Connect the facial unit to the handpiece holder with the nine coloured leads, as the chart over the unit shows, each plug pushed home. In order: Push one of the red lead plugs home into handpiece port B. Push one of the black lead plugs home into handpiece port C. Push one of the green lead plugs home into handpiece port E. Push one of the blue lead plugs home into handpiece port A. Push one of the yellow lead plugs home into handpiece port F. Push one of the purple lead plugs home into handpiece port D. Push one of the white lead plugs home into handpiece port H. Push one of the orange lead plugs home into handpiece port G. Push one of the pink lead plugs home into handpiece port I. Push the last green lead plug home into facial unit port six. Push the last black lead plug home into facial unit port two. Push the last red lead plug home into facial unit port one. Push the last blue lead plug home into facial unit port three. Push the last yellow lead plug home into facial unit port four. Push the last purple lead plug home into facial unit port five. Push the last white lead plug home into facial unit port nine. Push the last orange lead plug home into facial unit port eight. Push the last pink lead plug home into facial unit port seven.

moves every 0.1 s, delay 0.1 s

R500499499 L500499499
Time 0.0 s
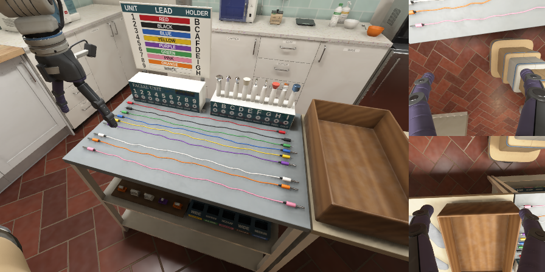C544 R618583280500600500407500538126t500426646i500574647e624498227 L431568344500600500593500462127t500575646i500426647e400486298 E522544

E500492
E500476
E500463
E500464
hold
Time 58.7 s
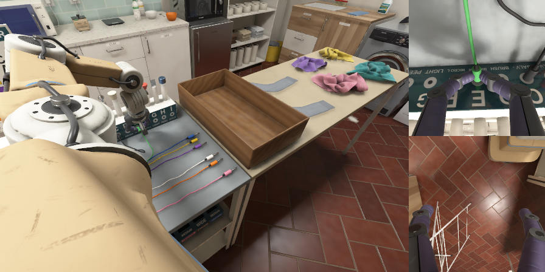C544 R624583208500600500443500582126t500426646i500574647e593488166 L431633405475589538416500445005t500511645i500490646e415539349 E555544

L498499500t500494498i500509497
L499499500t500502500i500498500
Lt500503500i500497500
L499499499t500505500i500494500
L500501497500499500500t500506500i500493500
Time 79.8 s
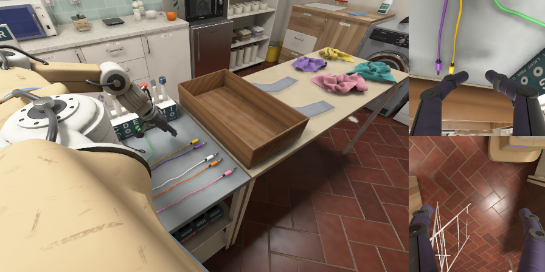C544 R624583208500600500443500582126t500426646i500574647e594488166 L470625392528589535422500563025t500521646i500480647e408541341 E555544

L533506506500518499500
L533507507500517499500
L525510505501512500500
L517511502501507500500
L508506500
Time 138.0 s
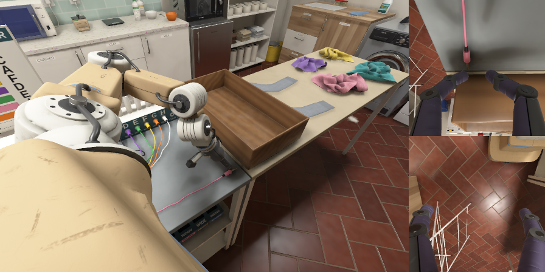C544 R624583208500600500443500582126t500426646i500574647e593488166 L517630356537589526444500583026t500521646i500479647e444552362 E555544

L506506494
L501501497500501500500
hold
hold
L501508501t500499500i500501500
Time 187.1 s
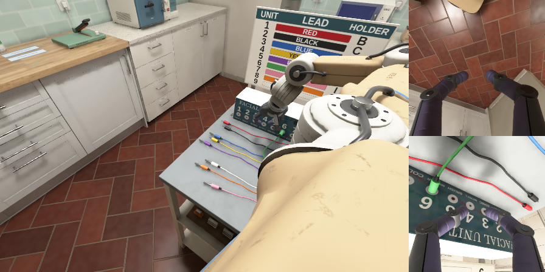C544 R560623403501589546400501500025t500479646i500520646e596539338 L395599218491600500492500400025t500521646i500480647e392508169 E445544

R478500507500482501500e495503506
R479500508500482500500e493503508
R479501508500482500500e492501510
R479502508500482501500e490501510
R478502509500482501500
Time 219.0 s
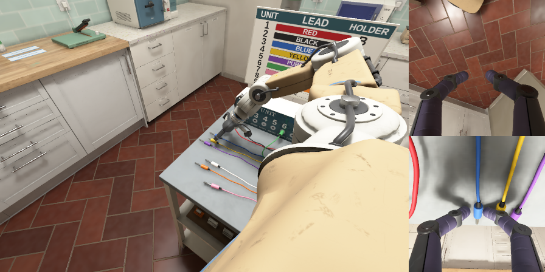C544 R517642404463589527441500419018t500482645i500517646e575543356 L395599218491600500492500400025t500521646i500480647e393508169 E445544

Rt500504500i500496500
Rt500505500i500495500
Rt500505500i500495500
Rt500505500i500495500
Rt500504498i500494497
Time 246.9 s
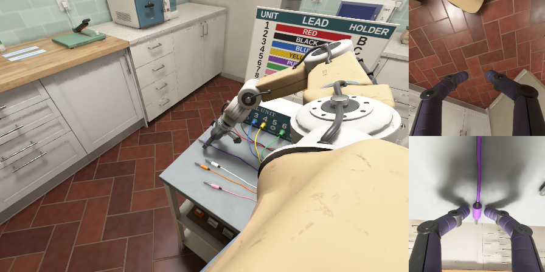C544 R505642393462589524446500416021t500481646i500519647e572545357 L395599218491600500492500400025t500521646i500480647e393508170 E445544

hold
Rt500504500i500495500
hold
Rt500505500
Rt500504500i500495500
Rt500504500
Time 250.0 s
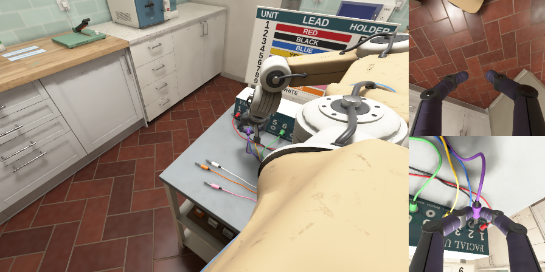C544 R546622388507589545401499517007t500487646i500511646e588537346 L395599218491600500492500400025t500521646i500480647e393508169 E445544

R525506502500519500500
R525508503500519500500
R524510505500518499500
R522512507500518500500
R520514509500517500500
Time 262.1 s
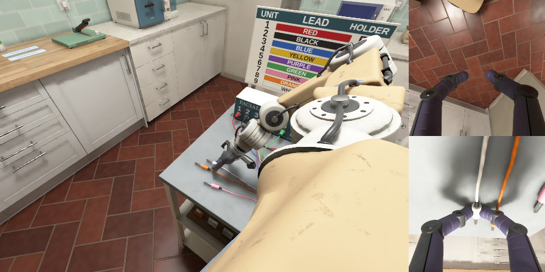C544 R513642365462589525445500416006t500488645i500510645e583541351 L395599218491600500492500400025t500521646i500480647e393508169 E445544

R506485503500503500500
R513479507500509500500t500513494i500480490
R519478510500515500500t500507497i500489495e518495484
R524479511500517500500t500508497i500487495
R527481510500518500500t500511496i500484493
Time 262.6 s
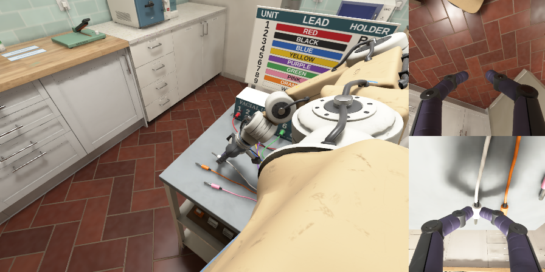C544 R520634369466589531432499427007t500487645i500511645e591538343 L395599218491600500492500400025t500521646i500480647e393508169 E445544

R528484508500518499500t500513494i500481491
R529485507500518499500t500516493i500478489
R531486506500518500500t500517492i500475487
R532488504500518500500t500519490i500472484
R532489502500517500500t500513494i500480490
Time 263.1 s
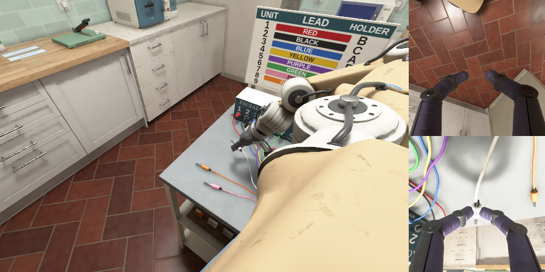C544 R536626374478589540411499454006t500488645i500511645e599534333 L395599218491600500492500400025t500521646i500480647e393508169 E445544

R532490501500517500500t500507497i500489495e510495485
R533492500500518499500e509495484
R533493498500518499500
R533494497500518500500
R534495496500518500500
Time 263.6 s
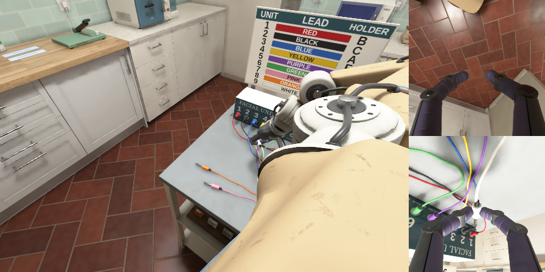C544 R554622374493589545401499486007t500487645i500511646e604530324 L395599218491600500492500400025t500521646i500480647e393508169 E445544

R533497495501517499500
R533498494501517499500
R533499493500518500500e505497487
R533501492500518500500
R532503493500517500500
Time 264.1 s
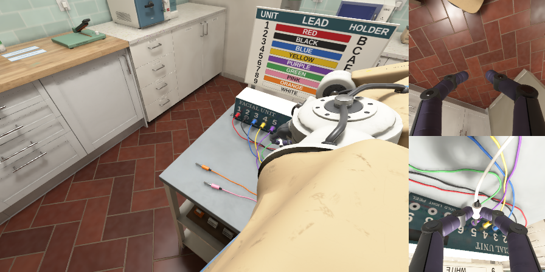C544 R573621372508589545402499519007t500487645i500511646e607527316 L395599218491600500492500400025t500521646i500480647e392508169 E445544

R532505493500517500500
R532507493500517499500
R531509494500517499500
R531514497500516500500
R530518501500513500500e502513499
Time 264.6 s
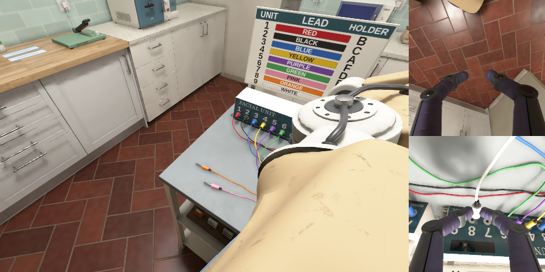C544 R591626369522589540413500550007t500487645i500511646e608528314 L395599218491600500492500400025t500521646i500480647e392508170 E445544

R523516506500508500500t500509496i500487494
R516513509t500511495i500484493
R509506507t500513494i500481491
Rt500515493i500478489
R500498499t500514494i500480491
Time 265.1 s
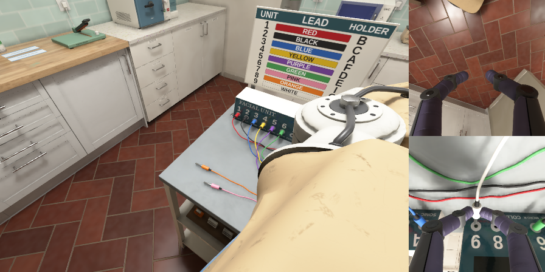C544 R600633372526589537419500558007t500488645i500511646e608532315 L395599218491600500492500400025t500521646i500480647e392508169 E445544

Rt500508497i500489496
Rt500509496i500486494
R501499501500499500500t500511495i500483492
R503500503500498500500t500512494i500482491
R504500504t500513494i500481491
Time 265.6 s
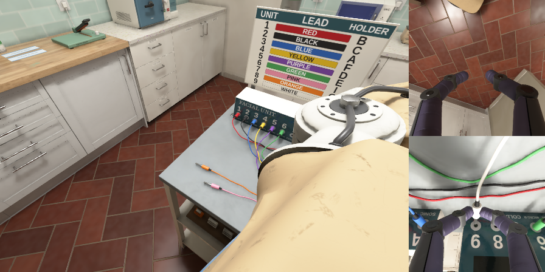C544 R601634373526589537418500557007t500488645i500511646e608532315 L395599218491600500492500400025t500521646i500480647e392508169 E445544

R504499504
R503498505
R504498505
R505498504
R504498504
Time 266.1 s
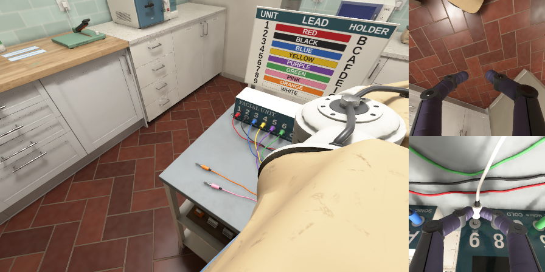C544 R603634376526589537418500557006t500488645i500511646e608533316 L395599218491600500492500400025t500521646i500480647e392508169 E445544

hold
hold
hold
Rt500506497i500490496
Rt500499500i500499500
Rt500498500i500502500
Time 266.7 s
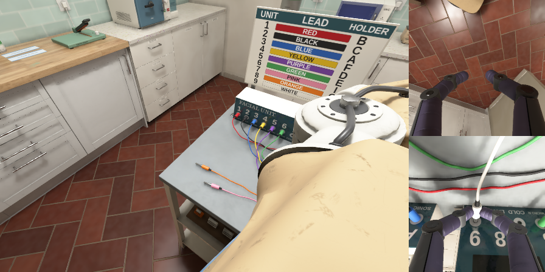C544 R603634377526589537418500557007t500487645i500511646e608533317 L395599218491600500492500400025t500521646i500480647e392508169 E445544

Rt500497500i500504500
Rt500497500i500504500
Rt500497500
Ri500504500
Rt500498500
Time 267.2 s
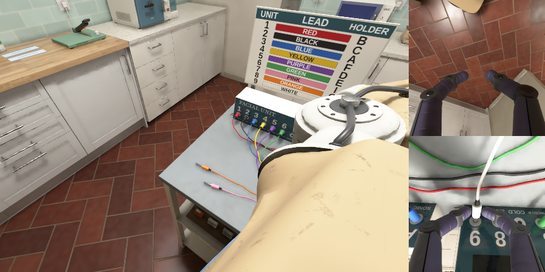C544 R603634377526589537418500557016t500483645i500516646e608533316 L395599218491600500492500400025t500521646i500480647e392508169 E445544

hold
Rt500499501
R500500498
R500501498500501500500i500501501
R500501499
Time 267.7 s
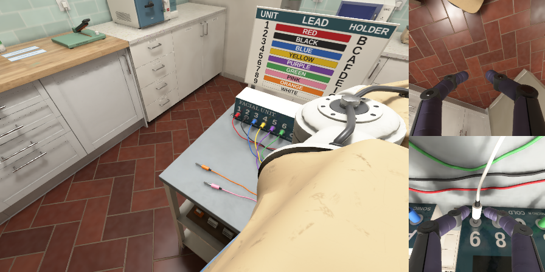C544 R603634377526589537418500557021t500481646i500518646e607533317 L395599218491600500492500400025t500521646i500480647e392508169 E445544

hold
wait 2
Rt500505500i500494500
hold
Rt500506500i500494500
Rt500501499i500498499
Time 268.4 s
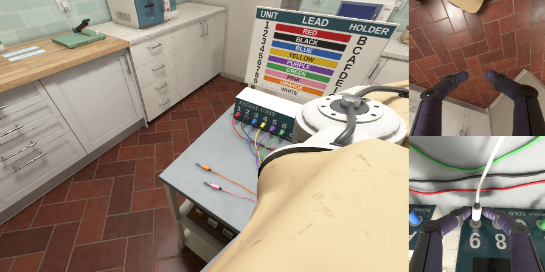C544 R603635377526589537418500557013t500485646i500515647e607533317 L395599218491600500492500400025t500521646i500480647e392508169 E445544

Rt500507497i500489495
Rt500515493i500478489
Rt500522489i500469482
Rt500524487i500466480
R503498502t500523488i500467480
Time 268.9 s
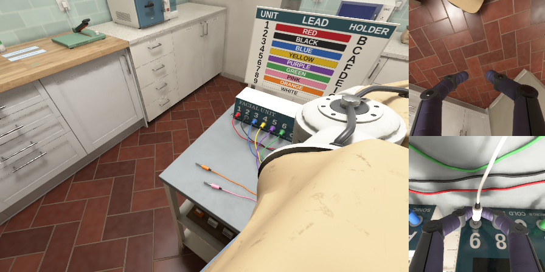C544 R603635377526589537418500557007t500488645i500512646e607533317 L395599218491600500492500400025t500521646i500480647e392508169 E445544

R507499507
R510499511t500522488
R511499514i500467481
R510498513
R508499510i500466480
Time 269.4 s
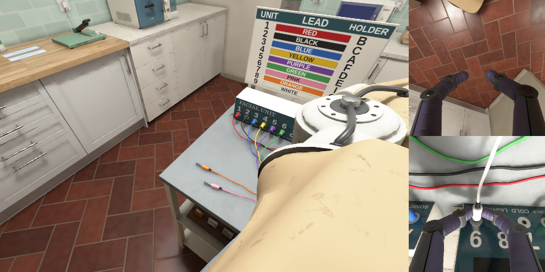C544 R607635381526590536418500557007t500488645i500512646e607534320 L395599218491600501492500400025t500521646i500480647e393508170 E445544

R504498504
R501498500
R500498499
R499497498
R499497498
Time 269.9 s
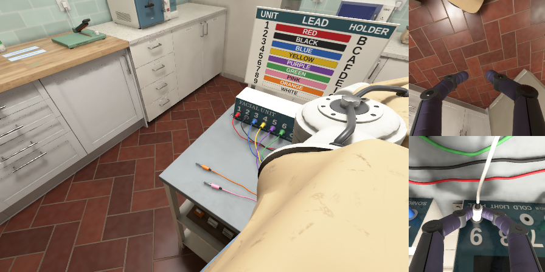C544 R607635381526589537418500557007t500488645i500512646e607533319 L395599218491600500492500400025t500521646i500480647e392508169 E445544

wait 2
R499498498
Rt500517491i500474486
Rt500506498i500490497
R500498499t500499500i500501500
Rt500497500i500503500
hold
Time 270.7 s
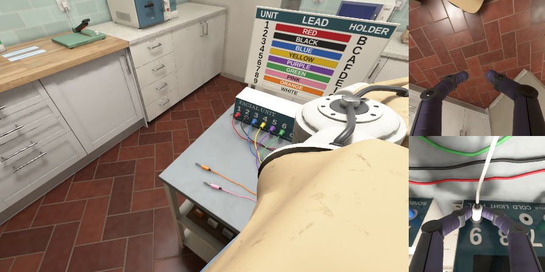C544 R606635381526589537418500557012t500485645i500514646e607533319 L395599218491600500492500400025t500521646i500480647e392508169 E445544

Ri500502500
Ri500501500
R500496498t500497500i500504500
R497485497t500496500i500504500
R493475496500499500500t500496501i500504501e502489492
R482476493500494500500t500497501e502489491
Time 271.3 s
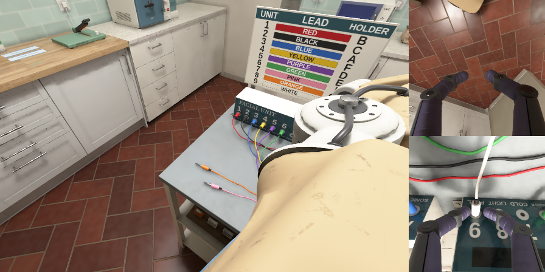C544 R605629380526589537418500557021t500481645i500519646e607531317 L395599218491600500492500400025t500521646i500480647e392508169 E445544

R471481491500488500500e502491491
R465488491500484500500i500501500
R465494493500482500500
R465497494500482500500
R464498493500482500500
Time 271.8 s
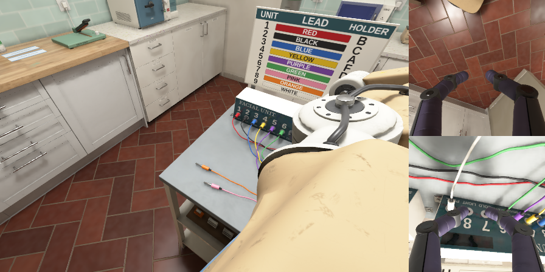C544 R586624377514589543405500531024t500479646i500520647e608528315 L395599218491600500492500400025t500521646i500480647e392508170 E445544

R463498493500482501500
R463499494500482501500
R464500494500481500500e498508508
R464501494500481500500
R464501494500482501500
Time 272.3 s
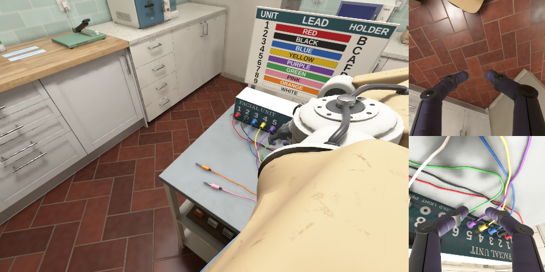C544 R566624374499589545400501496024t500479646i500520647e606530319 L395599218491600500492500400025t500521646i500480647e392508169 E445544

R464501494500482501500
R464501494500482500500
R463501494500481500500
R464501494500482501500
R465501494500482501500
